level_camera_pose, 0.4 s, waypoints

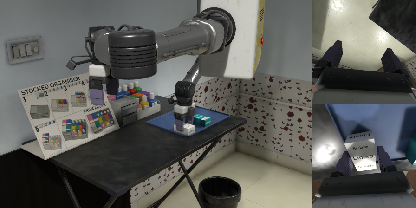R 128 678 1653, 0 100 0, 67 0 74, 59. L -157 358 1112, 0 100 0, 32 0 95, 94. Base. Camera 1467, 0 33 94, 100 1 0
R532670663500600500567500574059 L461590528500600500532500595094 B500500500

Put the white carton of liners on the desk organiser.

R532670663500600500567500574056 L461589528500600500532500595094
